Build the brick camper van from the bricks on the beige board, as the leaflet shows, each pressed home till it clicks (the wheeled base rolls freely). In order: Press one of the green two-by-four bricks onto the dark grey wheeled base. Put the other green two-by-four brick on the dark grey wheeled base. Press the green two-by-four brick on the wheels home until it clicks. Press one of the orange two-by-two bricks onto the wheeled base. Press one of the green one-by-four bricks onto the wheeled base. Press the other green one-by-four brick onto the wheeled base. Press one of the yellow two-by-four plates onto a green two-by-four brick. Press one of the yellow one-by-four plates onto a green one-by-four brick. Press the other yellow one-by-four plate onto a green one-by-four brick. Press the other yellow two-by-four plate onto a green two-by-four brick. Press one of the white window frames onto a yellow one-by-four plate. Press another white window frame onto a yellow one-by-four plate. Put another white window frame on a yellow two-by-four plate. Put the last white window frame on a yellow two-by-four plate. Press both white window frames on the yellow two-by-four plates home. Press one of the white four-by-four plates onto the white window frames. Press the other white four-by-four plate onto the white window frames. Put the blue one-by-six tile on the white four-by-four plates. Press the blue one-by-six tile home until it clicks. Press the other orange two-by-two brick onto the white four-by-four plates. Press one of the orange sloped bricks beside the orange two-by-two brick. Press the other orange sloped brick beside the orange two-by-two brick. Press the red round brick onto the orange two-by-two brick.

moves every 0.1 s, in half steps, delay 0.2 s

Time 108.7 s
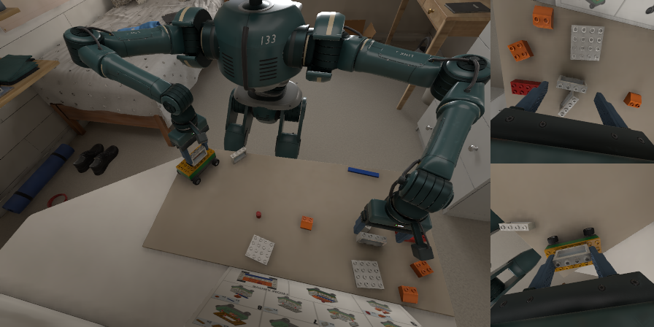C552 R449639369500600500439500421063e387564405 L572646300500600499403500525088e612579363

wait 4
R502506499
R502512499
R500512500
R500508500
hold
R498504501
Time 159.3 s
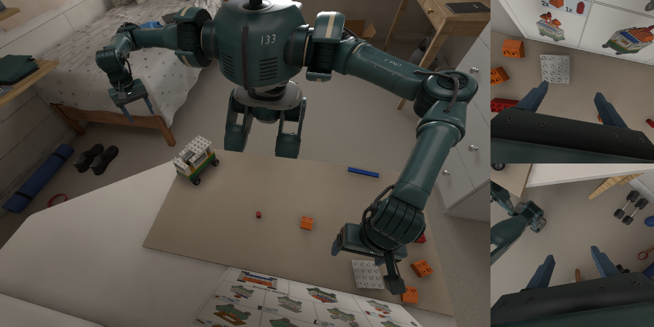C552 R391634416501600500415501447069e378591488 L556647286500600500402500521088e596579349

L516514484500490500500
L507510492
L503506498
hold
hold
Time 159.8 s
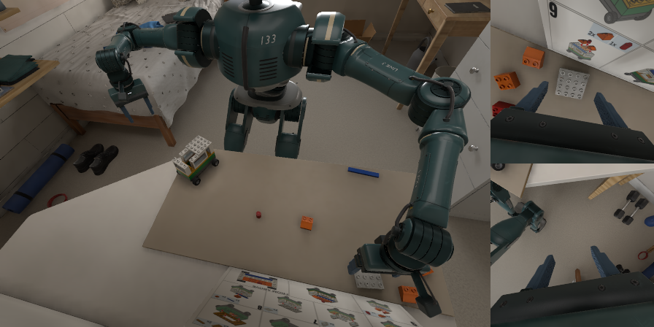C552 R391634415501600500415501447069e378591488 L564651280500600499400500507088e594582348

hold
L500514500
L500526500
L500532500
L500530500500500500488
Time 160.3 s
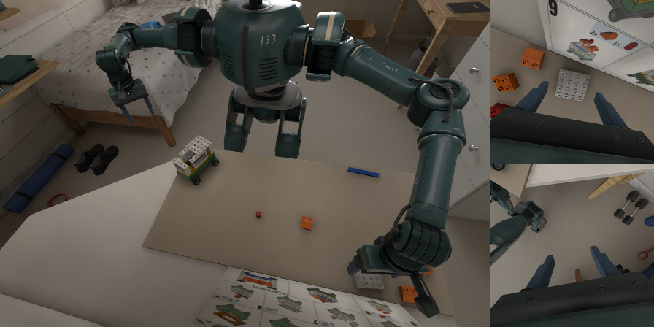C552 R391634416501600500415501447069e378591488 L564654280500600499400500507088e594582348

L500524500
L500514500
hold
hold
L500500500500500500460
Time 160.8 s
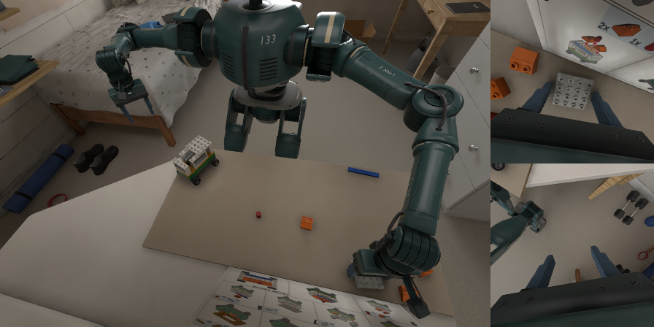C552 R391634415501600500415501447069e378591488 L564660280500600499400500507076e593585347

L500500500500500500460
L500500500500500500460
L500500500500500500490
L500500500500500500490
L500500500500500500490
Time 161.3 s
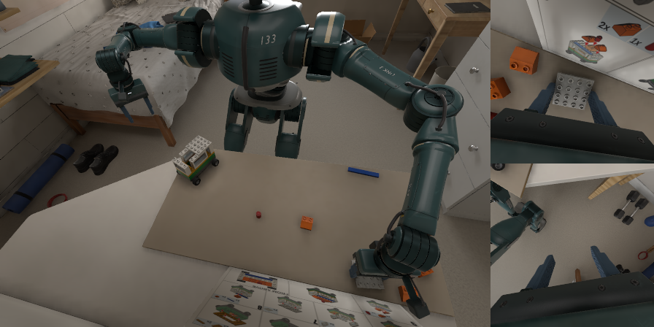C552 R391634415501600500415501447069e378591488 L564660280500600499400500507063e593585347

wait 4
L497488502
L493472504
L482458513500502500500
L466454524500504500500
L441456538500506500500
L422464552500506500500
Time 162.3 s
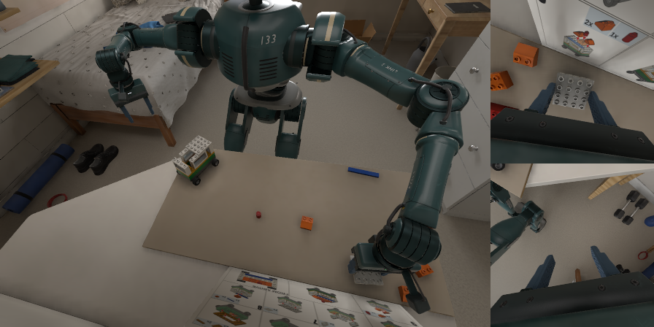C552 R391634415501600500415501447069e378591488 L561653282500600499400500508063e594583348

L413474557500508500500e495476499
L412482560500510500500
L410484561503512501500
L412484560503512501500
L411486558500512500500
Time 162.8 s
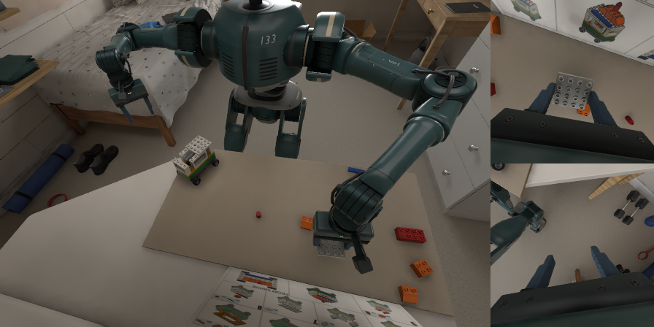C552 R391634416501600500415501447069e378592488 L539645297500600498401501516063e594577348

L411486558500514500500
L412486560501514502500
L412484560501514502500
L412486560500514500500e440486479
L411486558500516500500e433484481
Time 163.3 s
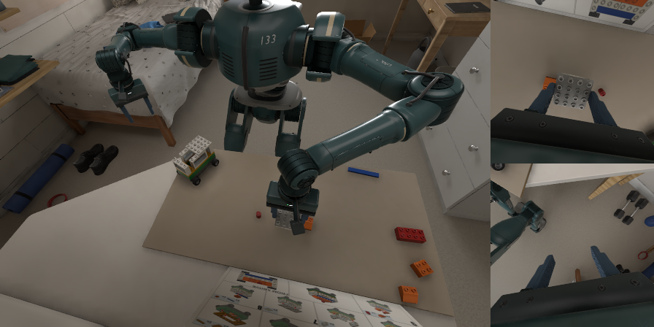C552 R391634415501600500415501447069e378591488 L514641313500600499404500528063e584575343

L411486558500516500500e430490483
L412486560503514501500e428492486
L412486560503514501500e421490490
L413484557500514500500
L411484558500514500500
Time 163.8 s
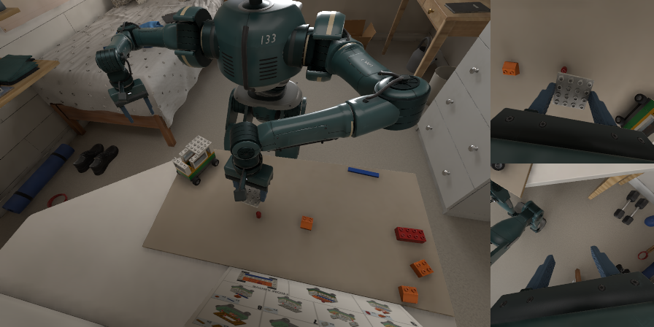C552 R391634416501600500415501447069e378591488 L489637330500600499409500541063e566572338

L411486558501512502500
L411486558501512502500
L411486558498512501500
L412486560498512501500
L412486560501510502500
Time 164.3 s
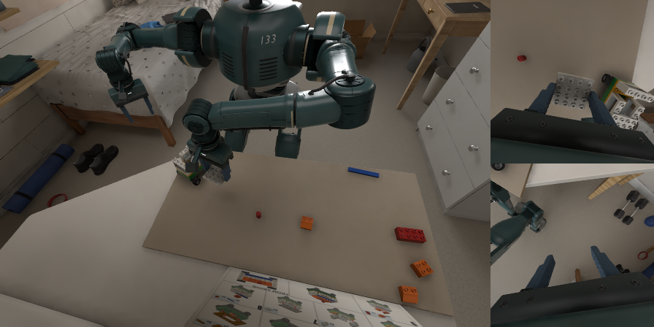C552 R391634415501600500415501447069e378591488 L465633346500600499415500552063e542570339

L420488553501508502500
L429492545500508500500
L445498536
L459504526
L476508514499502503500
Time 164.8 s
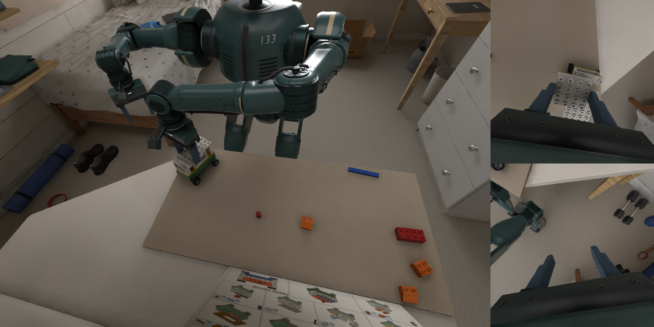C552 R391634415501600500415501447069e378591488 L443630361500600499420501560063e518570347

L491508508
L497506502
hold
L500500500
hold
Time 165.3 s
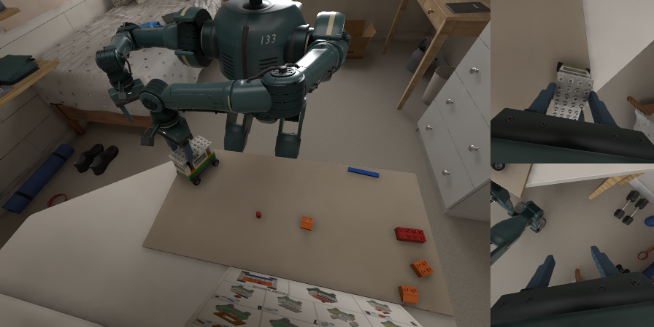C552 R391634415501600500415501447069e378591488 L438632363499600499420500560063e513571350

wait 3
L500508500
L501516497
L499514498
L500508500
L501504502
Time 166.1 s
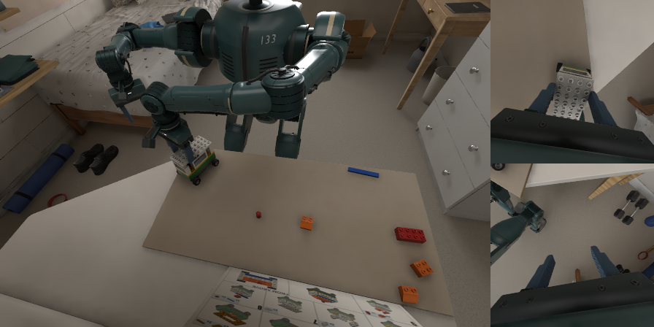C552 R391634415501600500415501447069e378591488 L439634363499600499420500560063e512572350

L502502503
L501504502
L500508500
L500510500
L501514502
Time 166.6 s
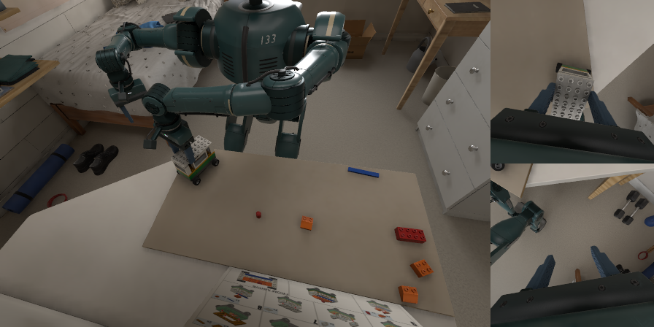C552 R391634416501600500415501447069e378591488 L439635364499600499420500560063e513572350

L501522502
L501528502502500499500
L501528502
L501522502
L501512502
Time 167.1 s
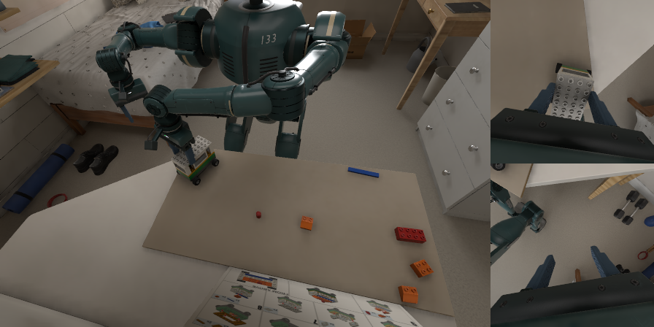C552 R392634416501600500415500447069e378591488 L439636364499600499420500560063e512573350

L501504502
L501502502
hold
hold
hold
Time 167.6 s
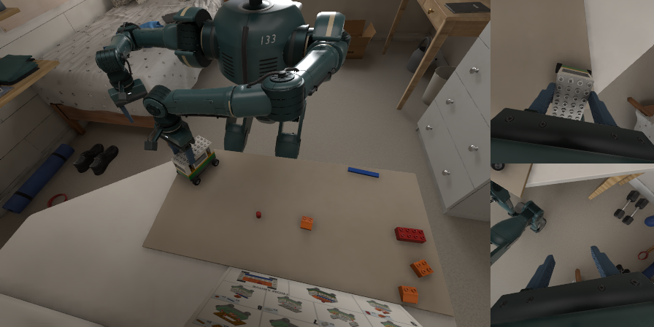C552 R391634416501600500415501447069e378591488 L439636364499600499420500560063e513573350

hold
L500502500500500500510
L500502500500500500509
hold
hold
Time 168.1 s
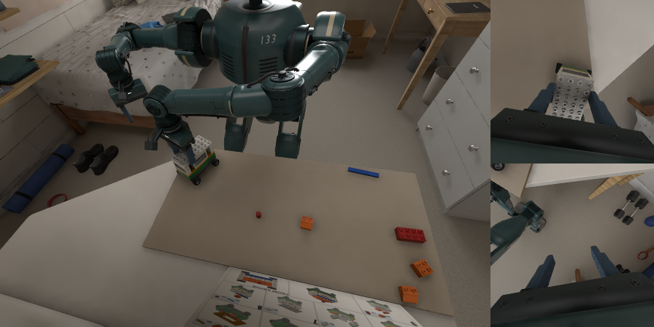C552 R391634415501600500415501447069e378591488 L439636364499600499420500560069e513573350

L500498500
L500486500
L504474500
L521466497500502500500
L540466493500506500468
L567480489500510500500
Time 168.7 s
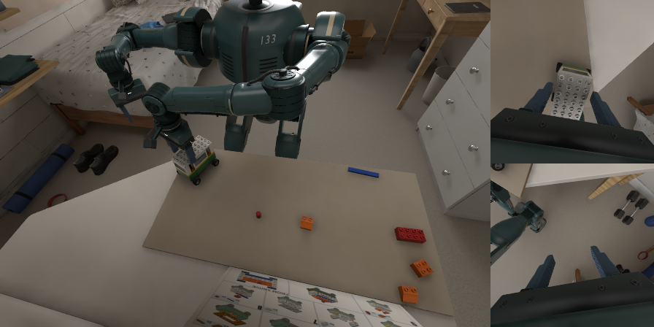C552 R391634415501600500415501447069e378591488 L439633364499600499420500560072e513572350

L590500485500516500500
L599510480502520499500
L600514477501522497500
L597516476499522498500
L598516478500524500500e596500486
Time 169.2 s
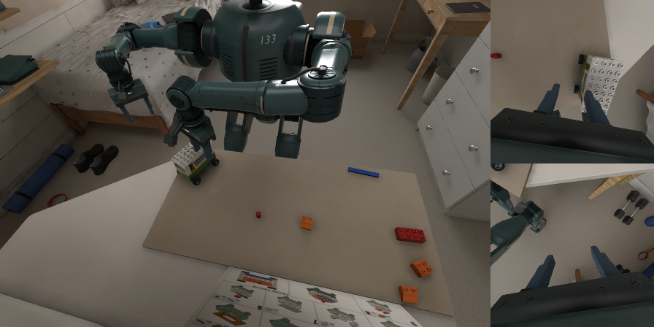C552 R392634415501600500415501447069e378591488 L458630360499600499428499569043e532568342

L596516479502526499500
L595516480501526497500
L596516482501526497500
L595514485500528500500
L594514487500528500500
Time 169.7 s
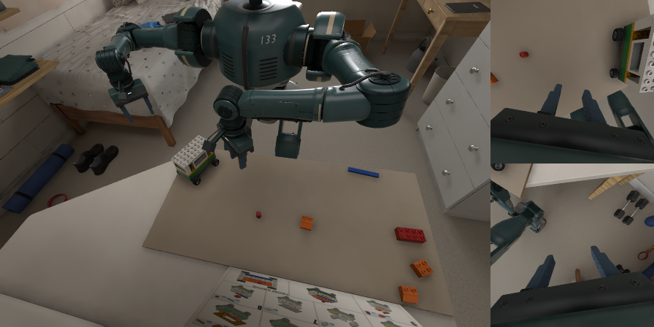C552 R391634416501600500415501447069e378591488 L485634354499600499446500584040e558570338

L596514491499528498500
L595514494501528497500
L595516496502530499500e595510545
L595516501500530500500
L595514505500528500500
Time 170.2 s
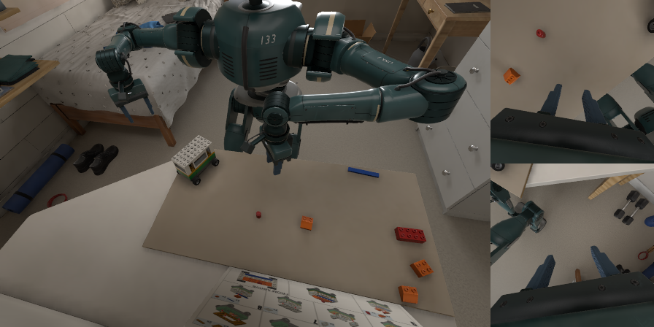C552 R391634415501600500415501447069e378591488 L512638351499600500470500595040e587574344

L595514508499528498500
L595514508499528498500
L597514511501528497500
L598514513501526497500
L596514514500524500500
